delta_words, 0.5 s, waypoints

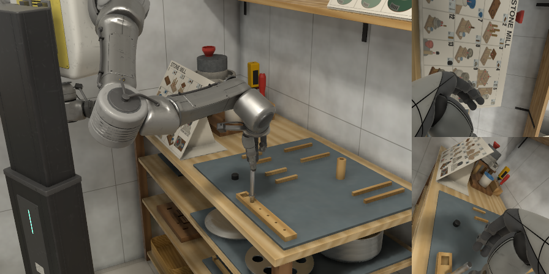R 112 567 1211, 6 99 9, 9 -10 99, 30, tips 15 28 134, 25 74 136, 7 74 135, -11 43 72. L -280 490 1627, 77 -49 -40, -63 -52 -58, 73, tips 11 -6 134, 26 -95 135, 7 -96 136, -11 -44 71. Base. Camera 1520, -1 37 93, 100 3 0

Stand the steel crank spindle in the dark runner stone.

R down 43 away 1 tipaway 0 close 10t501506500i500493500m500494500r500500500 L right 0 open 1t500500500i500500500m500500500r500500500 B500500500
